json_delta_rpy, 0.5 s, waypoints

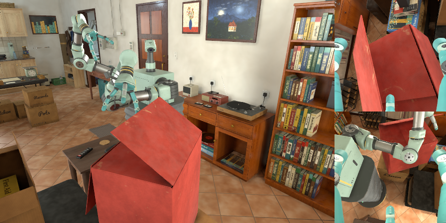R 333 -82 1559, -13 76 -63, 92 -14 -37, 142, tips 0 -82 147, 71 41 147, -71 41 147. L 496 414 1359, 48 44 -76, 58 -81 -11, 142, tips 0 82 147, 71 -41 147, -71 -41 147. Camera 927 1199 1672, -61 -70 -35, -75 66 -1

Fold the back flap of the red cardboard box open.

{"right": {"position": {"x": -0.1, "y": -0.1, "z": 0.0}, "rotation": {"roll": 0.0, "pitch": -0.1, "yaw": 0.0}}, "left": {"position": {"x": -36.2, "y": 59.7, "z": 29.0}, "rotation": {"roll": 3.8, "pitch": 8.4, "yaw": -8.4}}}
